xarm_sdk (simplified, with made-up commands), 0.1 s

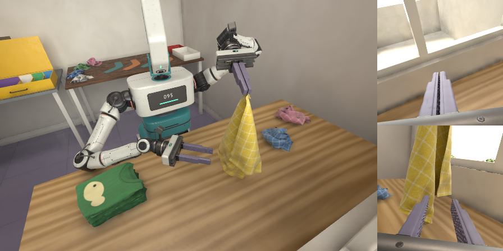R 528 17 944, 63 77 -4, 77 -63 0, 45. L 560 128 1202, 88 -30 -38, -32 -95 0, 2. Base. Camera 960 -233 1450, -75 31 -59, 42 91 -6
right.set_servo_cartesian([528.4, 17.0, 943.6, -174.5, -87.5, 45.2])
right.set_gripper_position(297)
left.set_servo_cartesian([560.2, 127.6, 1202.4, -179.9, -67.9, -18.9])
left.set_gripper_position(12)
base.move(0.0, 0.0, 0.0)

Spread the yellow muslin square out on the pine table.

right.set_servo_cartesian([531.2, 18.3, 944.5, -183.6, -87.9, 53.8])
left.set_servo_cartesian([560.2, 122.9, 1202.4, -179.9, -67.9, -15.4])
left.set_gripper_position(0)
base.move(0.0, 0.1, 0.0)
